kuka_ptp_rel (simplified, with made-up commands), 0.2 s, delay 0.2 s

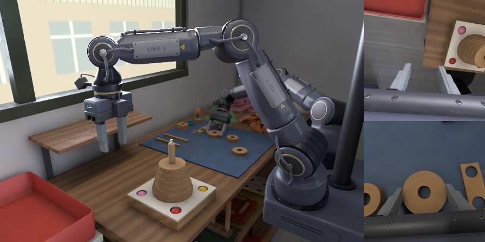R joints 33 67 26 48 -10 72 74, 613 -302 24, 2 57 -82, 100 -4 0, 78. L joints -6 31 -65 62 15 88 133, 433 521 309, -1 0 -100, 4 -100 0, 50. Torso joints 497. Base. Camera -85 923 591, 57 -75 -34, -80 -60 0

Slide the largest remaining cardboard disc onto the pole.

R: PTP_REL {A1 -1.03, A2 -3.84, A3 0.14, A4 6.72, A5 0.73, A6 -3.30, A7 2.72}
R: GRIP(76.3)
